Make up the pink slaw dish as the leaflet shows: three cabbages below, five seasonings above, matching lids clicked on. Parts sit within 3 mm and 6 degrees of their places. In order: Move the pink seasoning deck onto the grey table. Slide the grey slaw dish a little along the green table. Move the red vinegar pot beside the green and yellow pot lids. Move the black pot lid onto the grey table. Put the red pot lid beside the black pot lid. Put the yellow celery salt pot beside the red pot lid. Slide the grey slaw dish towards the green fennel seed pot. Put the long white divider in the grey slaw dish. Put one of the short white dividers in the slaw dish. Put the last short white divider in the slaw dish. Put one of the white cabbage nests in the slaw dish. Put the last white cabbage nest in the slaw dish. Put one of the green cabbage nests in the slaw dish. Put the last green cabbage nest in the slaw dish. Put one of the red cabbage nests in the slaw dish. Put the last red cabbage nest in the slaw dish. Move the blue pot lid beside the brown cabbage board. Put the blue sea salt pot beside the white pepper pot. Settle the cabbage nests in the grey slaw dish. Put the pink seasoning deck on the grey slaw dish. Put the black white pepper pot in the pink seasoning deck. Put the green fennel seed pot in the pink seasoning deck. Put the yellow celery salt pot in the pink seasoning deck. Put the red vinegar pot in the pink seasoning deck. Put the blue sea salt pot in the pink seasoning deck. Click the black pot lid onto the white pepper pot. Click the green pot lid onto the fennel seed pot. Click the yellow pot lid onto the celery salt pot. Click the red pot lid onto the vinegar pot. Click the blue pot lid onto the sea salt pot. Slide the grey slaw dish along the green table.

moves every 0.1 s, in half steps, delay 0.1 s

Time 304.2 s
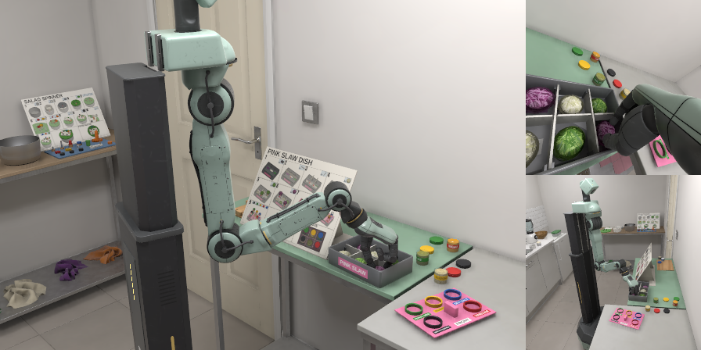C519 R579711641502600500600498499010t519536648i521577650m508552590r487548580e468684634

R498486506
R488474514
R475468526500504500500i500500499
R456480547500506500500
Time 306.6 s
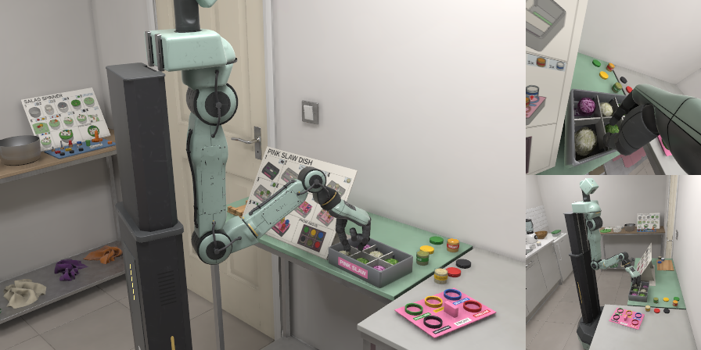C519 R560705665502600500600498501009t519536649i521576650m508552585r487548579e456684630

R477528526r500500501
R490528510m500500503
R499520502m500500503
R503510499
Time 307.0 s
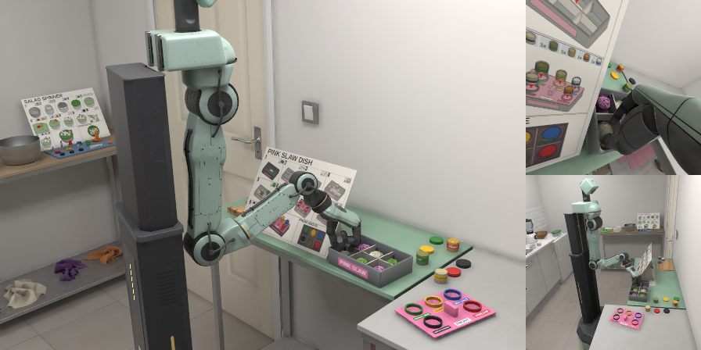C519 R557710668502600500600498504010t519536649i521576650m508552588r487548580e453684628

R504504498
R507504497
R508504498
R507502497
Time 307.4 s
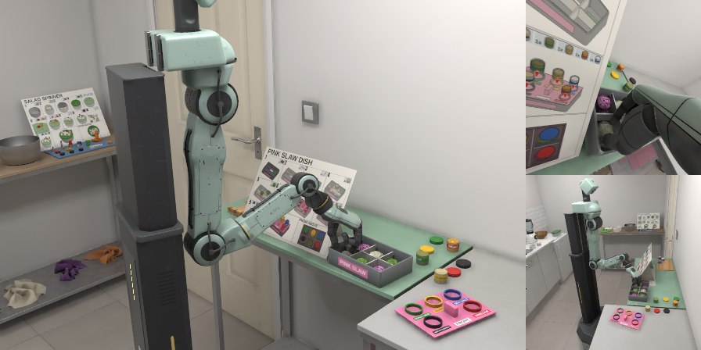C519 R558711668502600500600498504010t520536649i521576650m508552590r487548580e453684628

R507502497
R506496499
R504488501
R515474510503500499500
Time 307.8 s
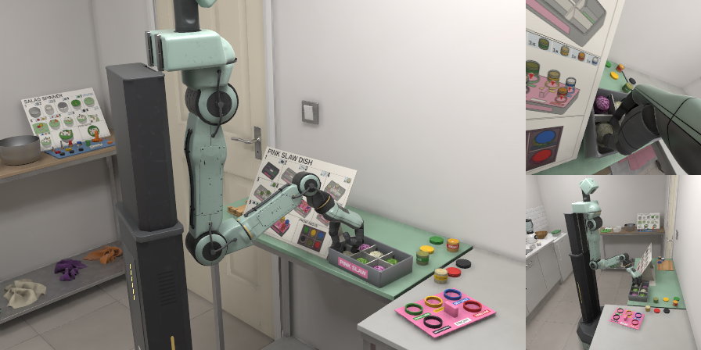C519 R559710668502600500600498504010t520535649i521576650m508552590r487548580e455684629

R525468517504502501500
R518478512
hold
hold
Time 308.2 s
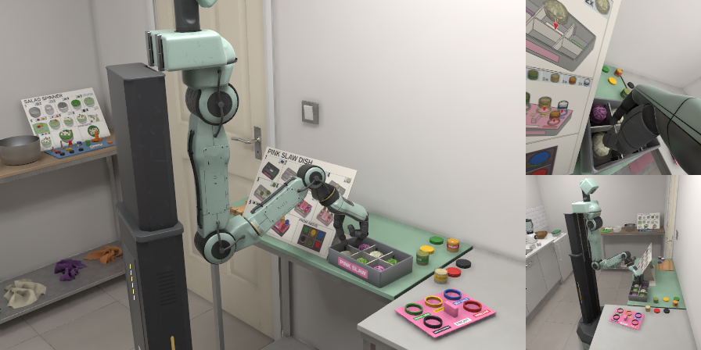C519 R563705671502600502600498503010t520536649i521576650m508552590r487548580e460684632

hold
R534502525504504501500
R565506547507506500500
R555518540507504500500
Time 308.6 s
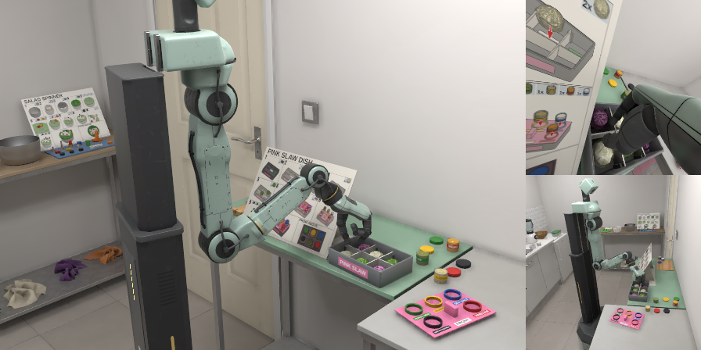C519 R568705674502600505600498501010t520536649i521576650m508552590r487548580e464684633

R529528522506504499500
R508524506
R497516501501500498500
R496510499
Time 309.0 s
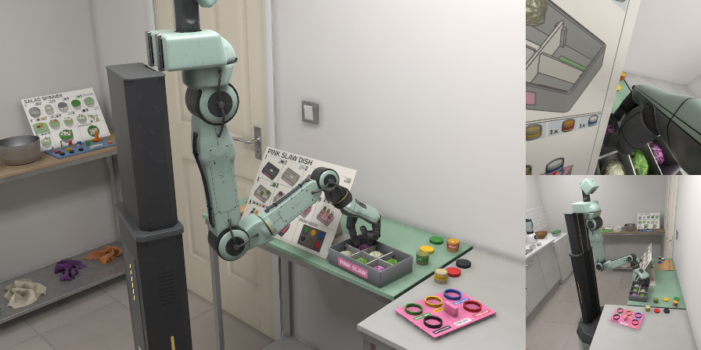C519 R574710678502600507600498499010t520536649i521576650m508552590r487548580e470684636

R496506502
R494506501
R490504500i500501500
R490504500
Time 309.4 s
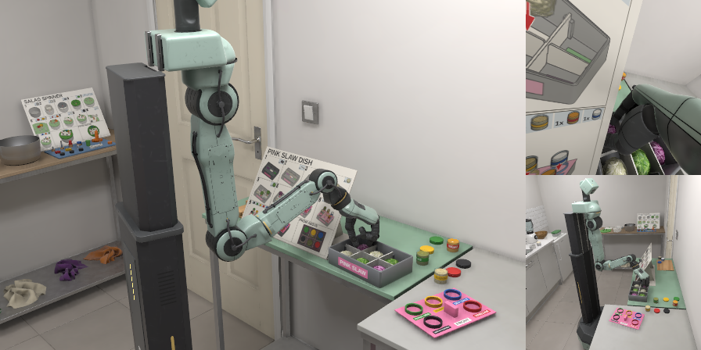C519 R573710679503600508600497499010t520536649i520577650m508552590r487548580e468684635

R492504502
R492504502
R491504499
R494498498i500498499
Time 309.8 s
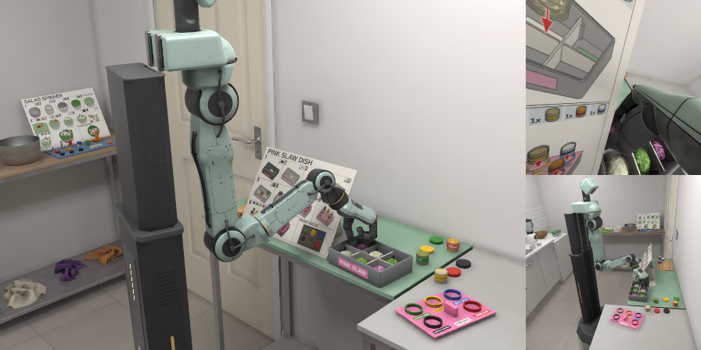C519 R571710679503600508600497499011t520536649i521578650m508552590r487548580e467684635

R498488496
R509474487497500501500
R523468474494500501500
R539480454493500500500i500501501
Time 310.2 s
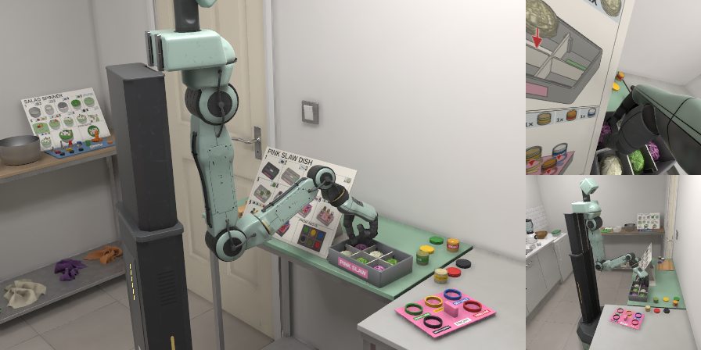C519 R572707677502600506600498499010t520536649i521576649m508552590r487548580e468684635

R551496440490500500500
R539516454
R521528476496500499500
R507528490
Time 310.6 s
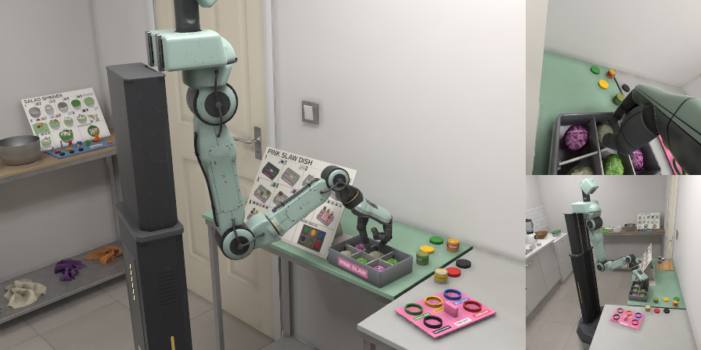C519 R581707666501600501600499499010t520536649i521577650m508552590r487548580e474684637

R499518497
R500510500
R502504501
R504502501
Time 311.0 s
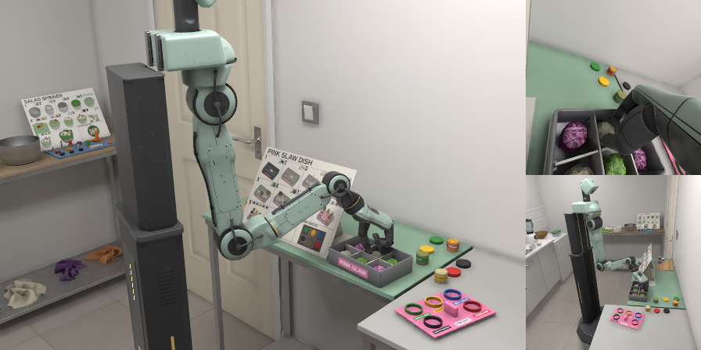C519 R581711665502600500600498499010t520536649i521577650m508552590r487548580e473684636

R504502501
R504502501
R504502501t499500499i499500499
R503496499
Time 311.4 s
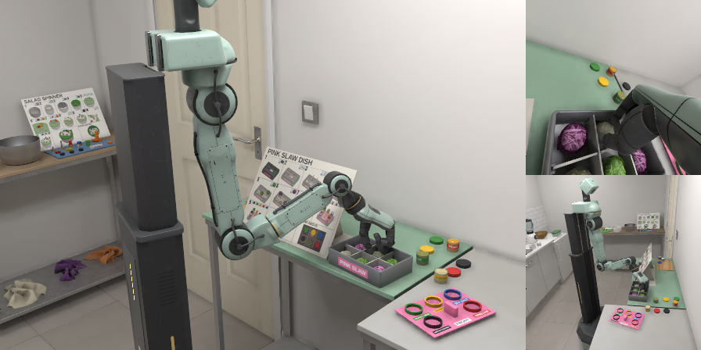C519 R582711665502600500600498499010t520535649i521577650m508552590r487548580e474684636

R504488498
R508474488500502500500
R517466475500504500500i500500501
R533478452500506500500t501500501
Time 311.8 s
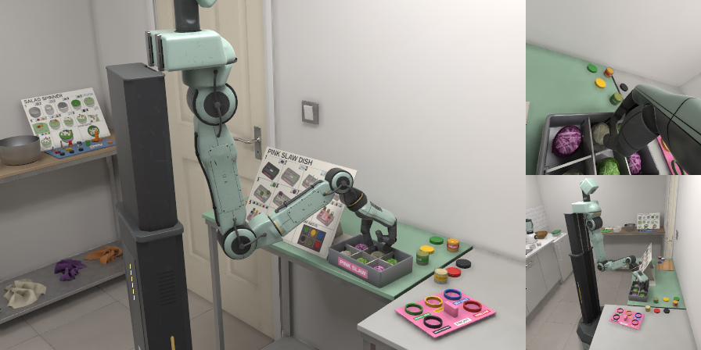C519 R584707663502600500600498498010t519535648i521576650m508552590r487548580e476684637

R541498436500506500500
R531516451500506500500
R517528475
R505528493
